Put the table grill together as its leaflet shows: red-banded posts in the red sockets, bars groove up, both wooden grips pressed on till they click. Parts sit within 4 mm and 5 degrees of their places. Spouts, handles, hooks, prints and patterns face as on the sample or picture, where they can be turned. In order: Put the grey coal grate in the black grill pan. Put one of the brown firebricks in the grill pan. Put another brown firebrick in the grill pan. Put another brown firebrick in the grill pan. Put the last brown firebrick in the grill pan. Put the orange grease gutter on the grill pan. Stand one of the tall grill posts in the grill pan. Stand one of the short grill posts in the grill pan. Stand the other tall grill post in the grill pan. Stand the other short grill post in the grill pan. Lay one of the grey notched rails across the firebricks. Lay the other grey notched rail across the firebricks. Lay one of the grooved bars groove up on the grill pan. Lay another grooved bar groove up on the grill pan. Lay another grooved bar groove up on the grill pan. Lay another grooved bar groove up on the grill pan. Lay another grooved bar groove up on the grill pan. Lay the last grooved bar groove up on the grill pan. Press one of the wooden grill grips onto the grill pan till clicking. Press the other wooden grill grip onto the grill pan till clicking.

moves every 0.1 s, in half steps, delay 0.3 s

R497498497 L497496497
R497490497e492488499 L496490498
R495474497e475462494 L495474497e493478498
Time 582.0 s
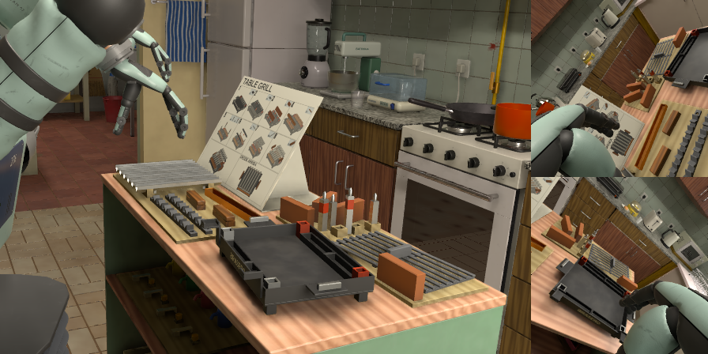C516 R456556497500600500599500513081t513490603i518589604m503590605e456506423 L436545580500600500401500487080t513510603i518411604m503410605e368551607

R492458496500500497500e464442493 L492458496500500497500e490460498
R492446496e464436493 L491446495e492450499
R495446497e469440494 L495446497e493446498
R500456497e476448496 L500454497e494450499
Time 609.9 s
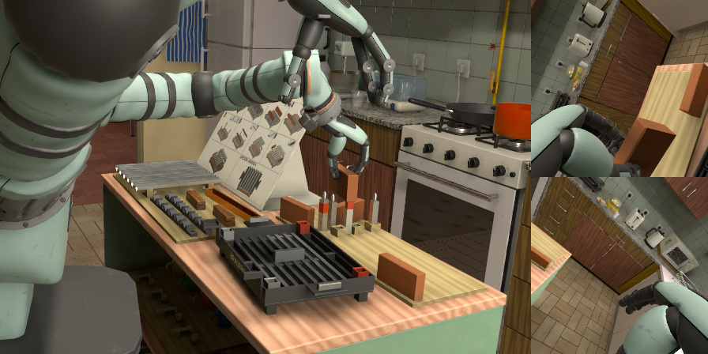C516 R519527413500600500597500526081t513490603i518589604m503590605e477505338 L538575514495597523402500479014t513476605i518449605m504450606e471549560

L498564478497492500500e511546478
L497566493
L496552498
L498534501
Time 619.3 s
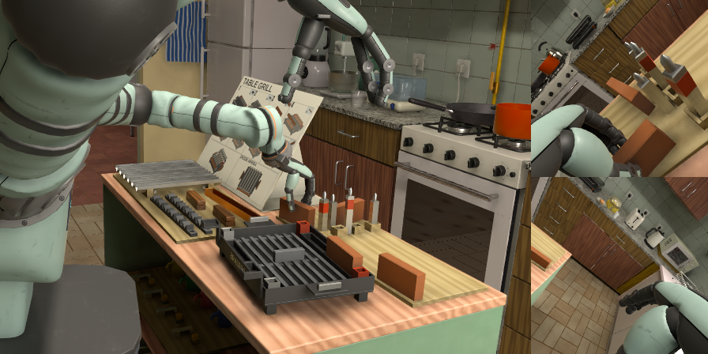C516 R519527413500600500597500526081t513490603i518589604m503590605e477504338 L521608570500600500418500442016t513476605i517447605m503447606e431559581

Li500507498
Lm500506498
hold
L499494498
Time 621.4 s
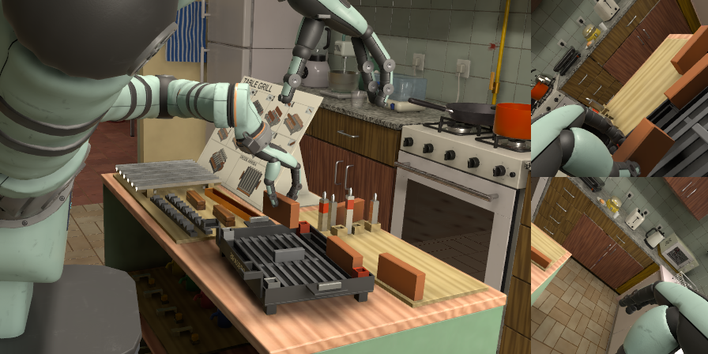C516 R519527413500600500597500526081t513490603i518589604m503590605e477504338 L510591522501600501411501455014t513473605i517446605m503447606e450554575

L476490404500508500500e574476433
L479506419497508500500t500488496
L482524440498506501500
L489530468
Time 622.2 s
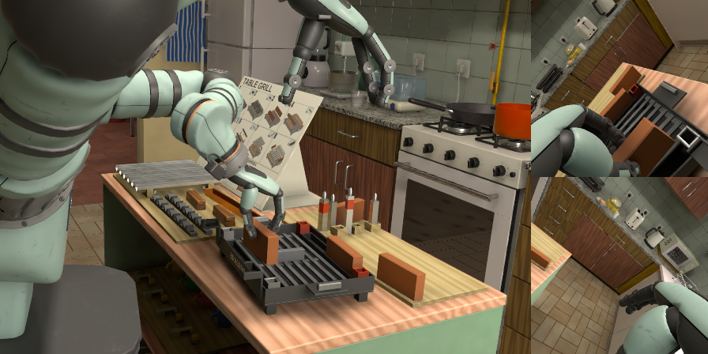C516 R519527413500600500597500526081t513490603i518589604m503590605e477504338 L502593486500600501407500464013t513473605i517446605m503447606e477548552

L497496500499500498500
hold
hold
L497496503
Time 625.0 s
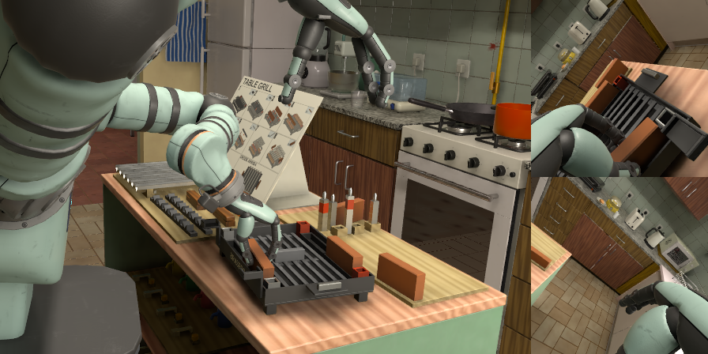C516 R519527413500600500597500526081t513490603i518589604m503590605e477505338 L501604486501600503405502469014t513473605i518447605m504447606e476559552

hold
L497488503
L497478503
L497474503
L497472500
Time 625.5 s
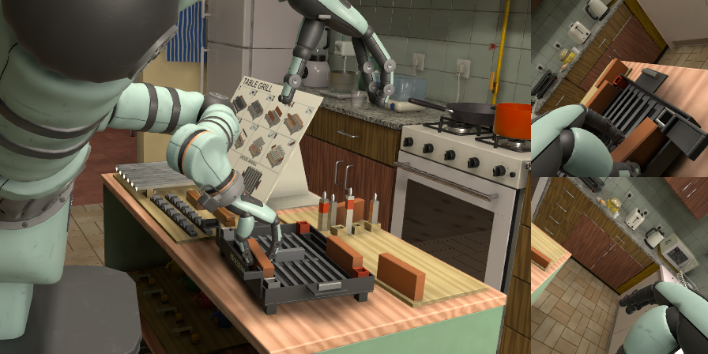C516 R519527413500600500597500526081t513490603i518589604m503590605e477505338 L501604486501600503405502469014t513473605i518447605m504447606e476559552

L497474500
L497478500
hold
hold
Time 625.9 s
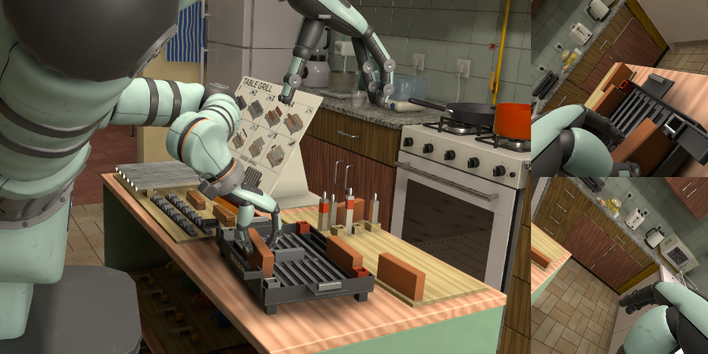C516 R519527413500600500597500526081t513490603i518589604m503590605e477505338 L501599486501600503405502469014t513473605i518447605m504447606e476554552

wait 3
L497496503
Lt502488496
hold
hold
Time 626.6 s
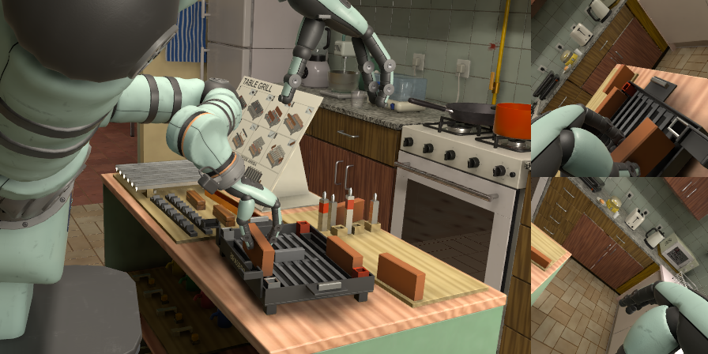C516 R519527413500600500597500526081t513490603i518589604m503590605e477505338 L501597486501600503405502469014t513473605i518447605m504447606e477552552

L496498501495500497500
L497498503484498493500
L497500503482496491500
L495506504491498495500
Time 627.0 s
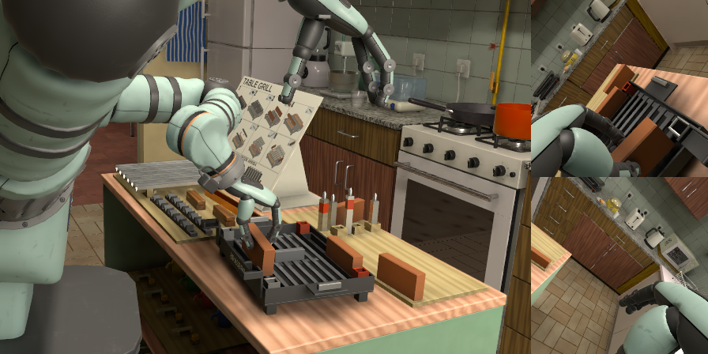C516 R519527413500600500597500526081t513490603i518589604m503590605e477505338 L501597486501600503405502469014t513473605i518447605m504447606e476552552

L496508501e491524505
L497508500
L499508498
L497508500
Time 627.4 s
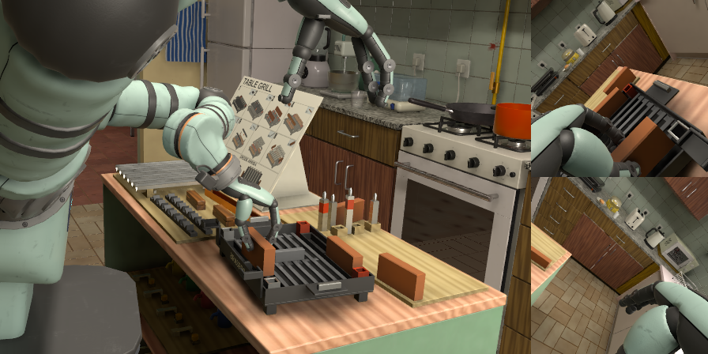C516 R519527413500600500597500526081t513490603i518589604m503590605e477505338 L501598487506600494406504467014t513473605i518447605m504447606e473557556

L498506501
L498506501
L496508501
L496508501
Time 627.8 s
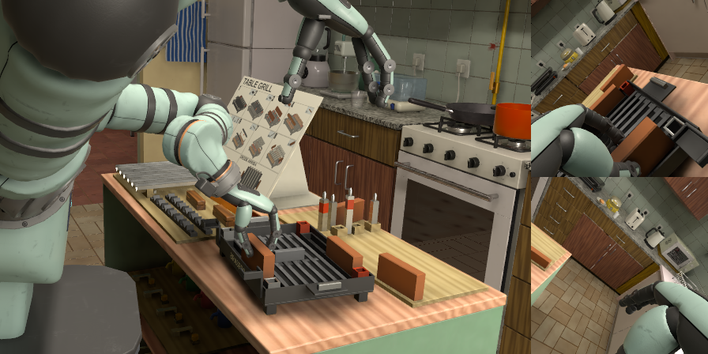C516 R519527413500600500597500526081t513490603i518589604m503590605e477505338 L501601486506600494406504467014t513473605i518447605m504447606e472561556

L497508500
L497508500
L497508503
L497510503
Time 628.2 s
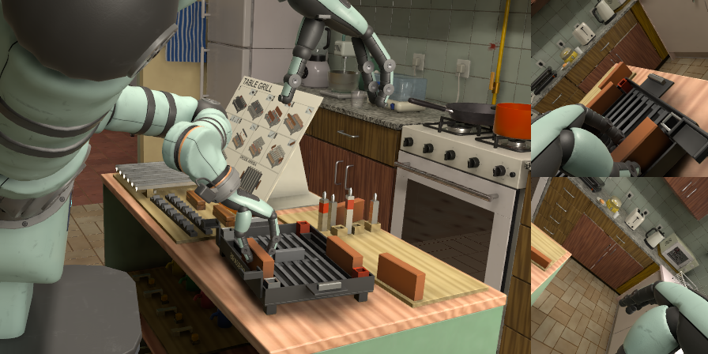C516 R519527413500600500597500526081t513490603i518589604m503590605e477505338 L501603487506600494406504467014t513473605i518447605m504447606e471563556

L497496503t499488497
hold
hold
hold
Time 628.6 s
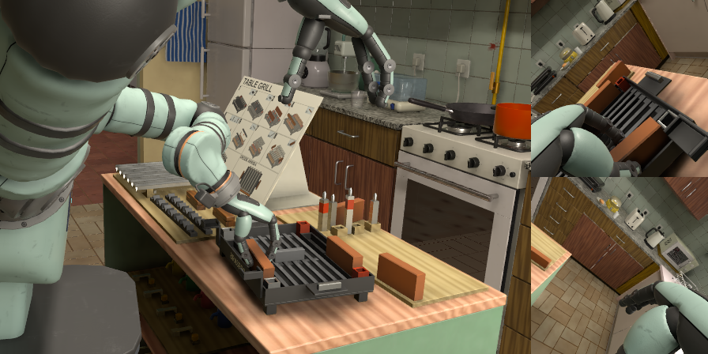C516 R519527413500600500597500526081t513490603i518589604m503590605e477504338 L501605486506600494406504468013t514473604i518447605m504447605e471564556

hold
hold
L497488503
L497480503
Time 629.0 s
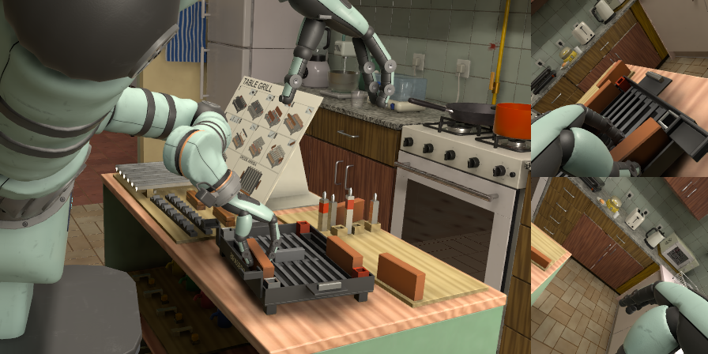C516 R519527413500600500597500526081t513490603i518589604m503590605e477505338 L501604486506600494406504467014t513473605i518447605m504447606e471564556

L497474500
L497472500
L497474500
L497478500
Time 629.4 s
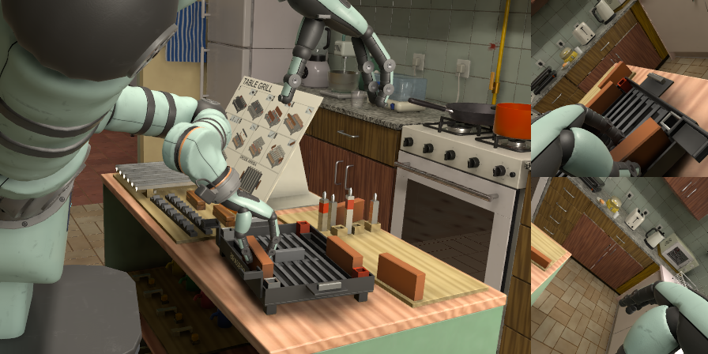C516 R519527413500600500597500526081t513490603i518589604m503590605e477505338 L501602487506600494406504467014t513473605i518447605m504447606e471562556

L498486501
hold
L497496500
hold
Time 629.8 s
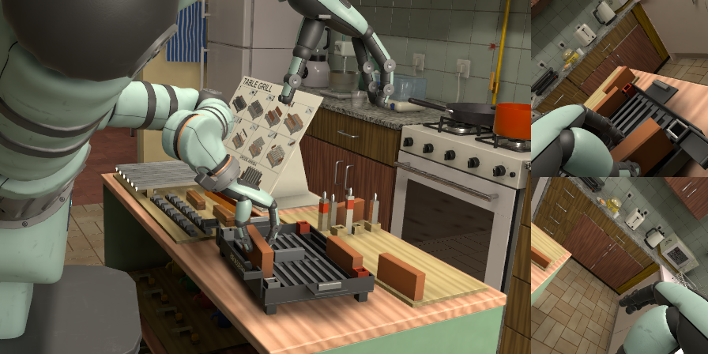C516 R519527413500600500597500526081t513490603i518589604m503590605e477505338 L501598486506600494406504467014t513473605i518447605m504447606e473557556

hold
L500500503494494502500
L502502506488490504500
L499504506
L498506504
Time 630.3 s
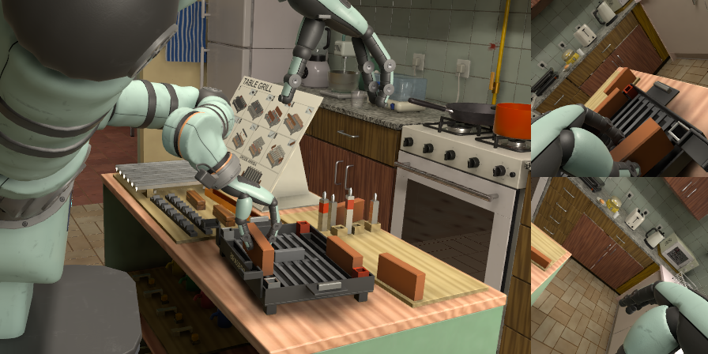C516 R519527413500600500597500526081t513490603i518589604m503590605e477505338 L501597486506600494406504467014t513473605i518447605m504447606e473557556

L498508501
L497508500
L497506500
L497506500
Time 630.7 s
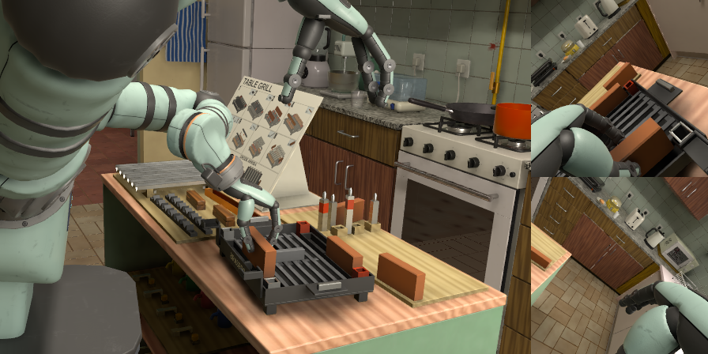C516 R519527413500600500597500526081t513490603i518589604m503590605e477505338 L501599487504599489407500463014t513473605i518447605m504447606e471559558

L497508500
L497508500
L497508500
L497508500
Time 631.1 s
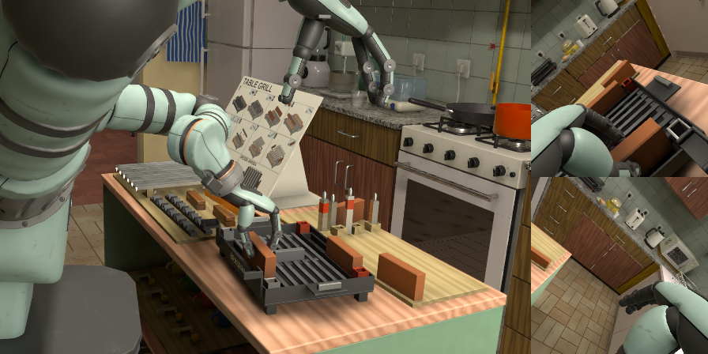C516 R519527413500600500597500526081t513490603i518589604m503590605e477505338 L501601487504599489407500463014t513473605i518447605m504447606e470561558

L498508501
L498508501
L498508501
L498508501
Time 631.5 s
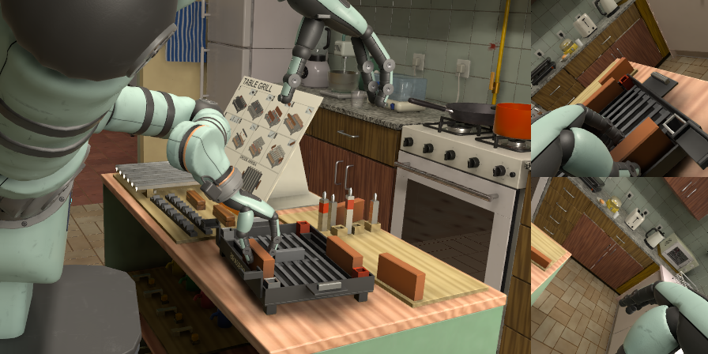C516 R518527413500600500597500526081t513490603i518589604m503590605e477504338 L501604487504599489407500463014t513473605i518447605m504447606e470563558

L498496501
hold
hold
hold
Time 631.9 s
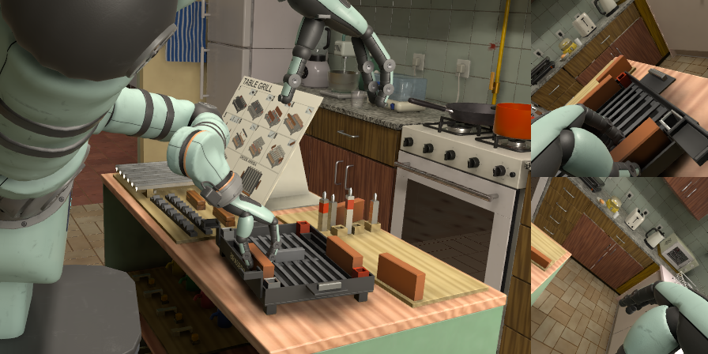C516 R518527413500600500597500526081t513490603i518589604m503590605e477504338 L501605487504599489407500463014t513473605i518447605m504447606e469565558

hold
hold
L497486503
L497476503t502488496m500506497
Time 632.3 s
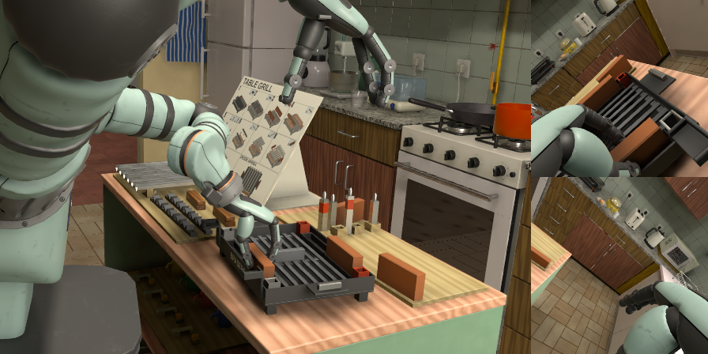C516 R519527413500600500597500526081t513490603i518589604m503590605e477505338 L501605487504599489407500463014t513473605i518447605m504447606e470565557

L498470501
L497470500
L497472500
L497476500
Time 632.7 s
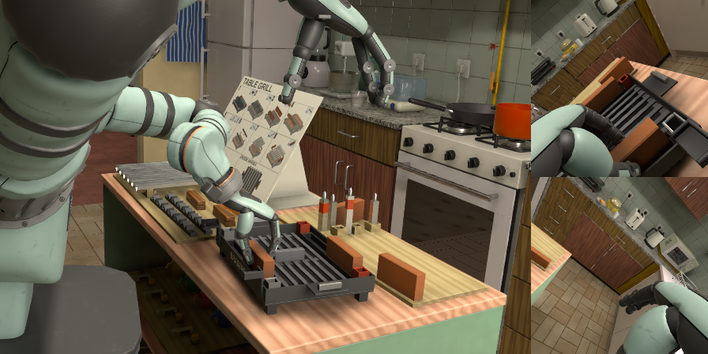C516 R519527413500600500597500526081t513490603i518589604m503590605e477505338 L501603487504599489407500463014t513473605i518447605m504447606e470563558

L497484500
hold
hold
hold
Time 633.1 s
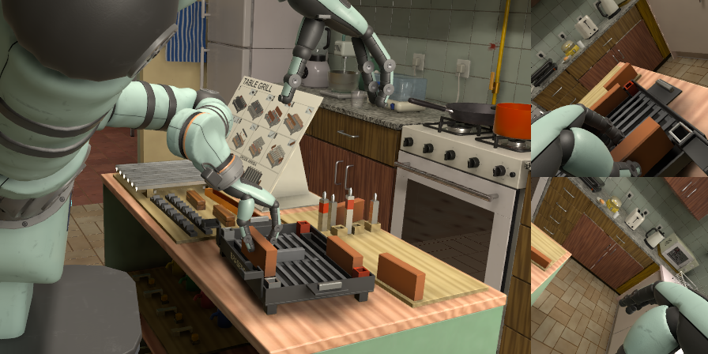C516 R519527413500600500597500526081t513490603i518589604m503590605e477505338 L501598487504599489407500463013t514473605i518447605m504447605e471558558

L497498500
L496502498501504502500
L496506498t499488496
L497506500
L498506501
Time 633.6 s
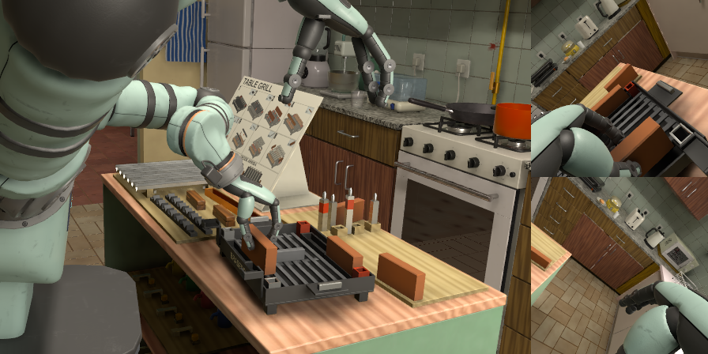C516 R519527413500600500597500526081t513490603i518589604m503590605e477505338 L501598487504599489407500464013t514473605i518447605m504447605e471557558

L497508503
L496508501
L497506500
L497506500
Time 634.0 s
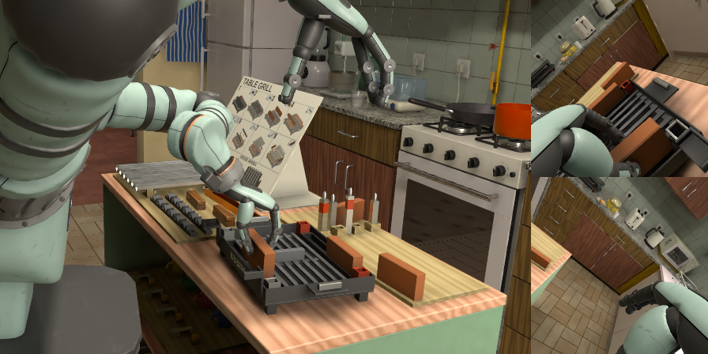C516 R519527413500600500597500526081t513490603i518589604m503590605e477505338 L501600487503599489406499465014t513473605i518447605m504447605e471559558

L497508500
L497508500
L497506500
L497506500
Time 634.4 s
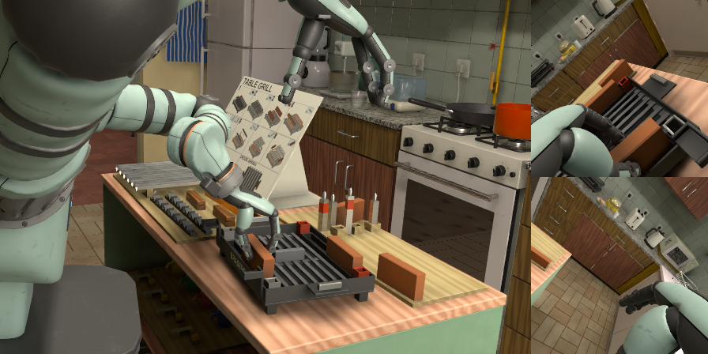C516 R519527413500600500597500526081t513490603i518589604m503590605e477505338 L501602487503599489406499465014t513473605i518447605m504447605e471561558

L498508501
L497508503
L497510503
L497496503
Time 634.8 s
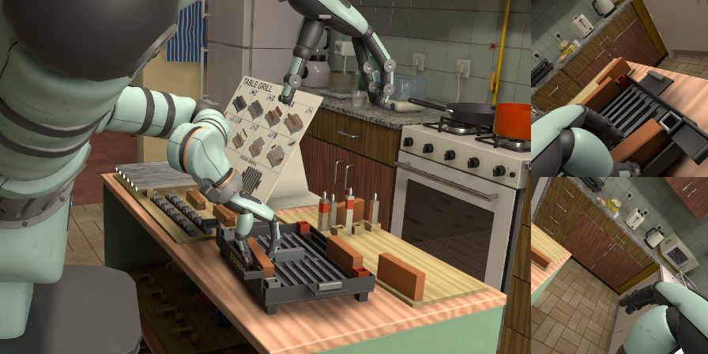C516 R519527413500600500597500526081t513490603i518589604m503590605e477505338 L501604487504599489406500465014t513473605i518447605m504447605e470563557

hold
hold
L497496500
hold
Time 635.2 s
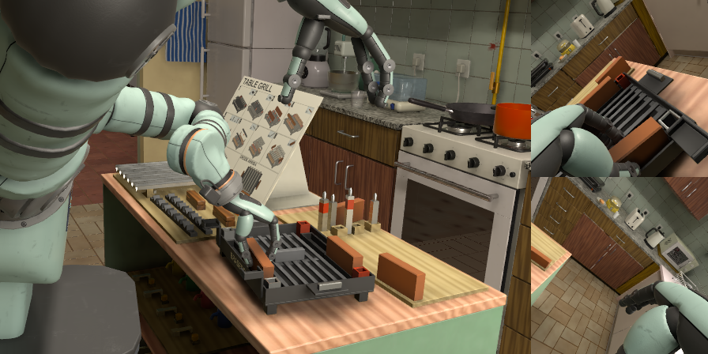C516 R519527413500600500597500526081t513490603i518589604m503590605e477505338 L501605487504599489406500465014t513473604i518447605m504447605e470564557

hold
L497484500
L497470500
L498466501
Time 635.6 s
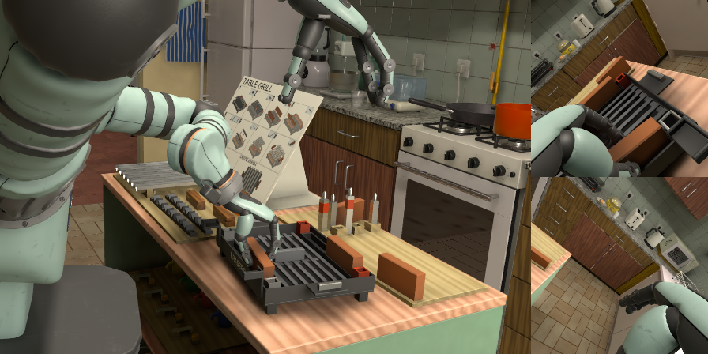C516 R519527413500600500597500526081t513490603i518589604m503590605e477505338 L501605487503599489406499465014t513473604i518447605m504447605e470563557

L497468503
L496478501
hold
hold
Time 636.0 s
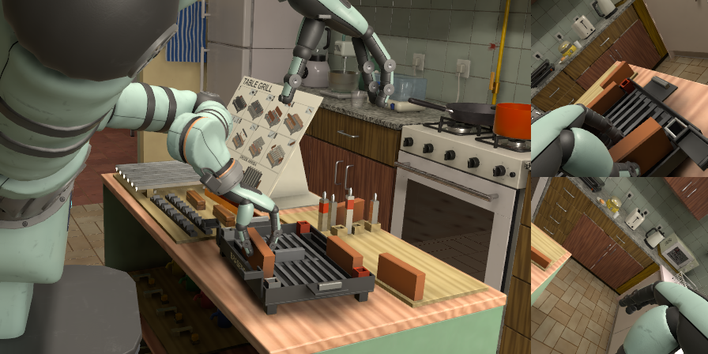C516 R519527413500600500597500526081t513490603i518589604m503590605e477504338 L501599487503599489406499465014t513473604i518447605m504447605e471559558

hold
L498498501495500497500
L498502504484500493500
L498504507481500492500
L497506505
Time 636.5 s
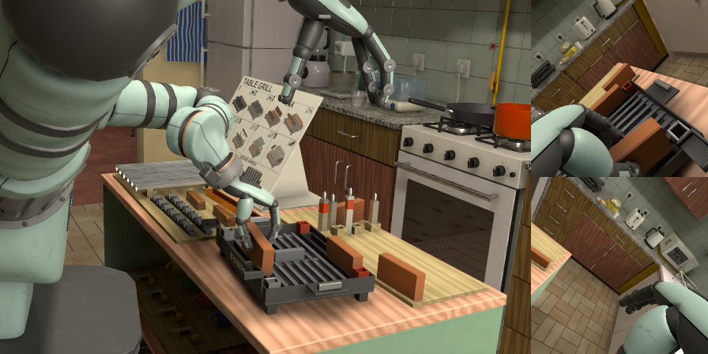C516 R519527413500600500597500526081t513490603i518589604m503590605e477505338 L501598487503599489406499465014t513473604i518447605m504447605e471557558

L498508501497500497500t501488497m500505499
L499508498
L499508498
L497508500
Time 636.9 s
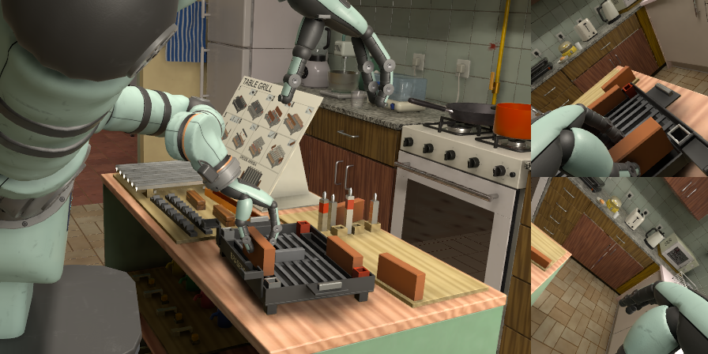C516 R518527413500600500597500526081t513490603i518589604m503590605e477505338 L501599487508598480406500465014t513473604i518447605m504447605e466563562

L496508501
L496508501
L497508500
L497508500
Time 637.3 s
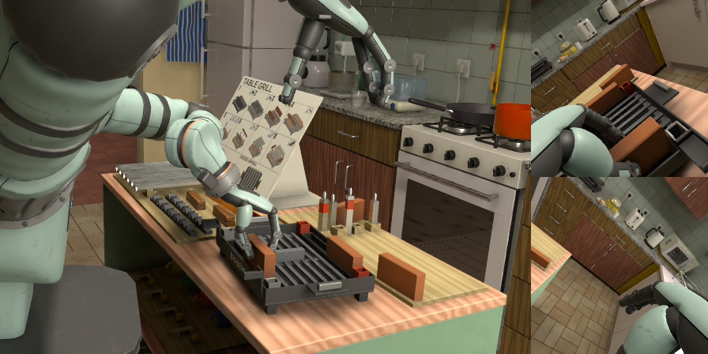C516 R519527413500600500597500526081t513490603i518589604m503590605e477505338 L501602487508597479406500465014t513473605i518447605m503447606e465565562

L498508501
L498508501
L497508500
L497496500
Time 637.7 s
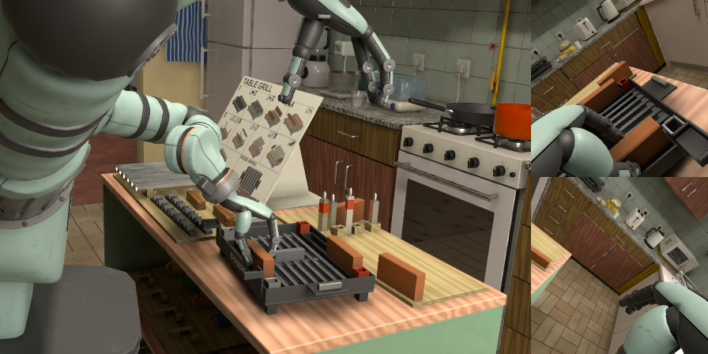C516 R519527413500600500597500526081t513490603i518589604m503590605e477505338 L501604487508598479406501465014t513473605i518447605m503447606e464567562

hold
hold
hold
hold
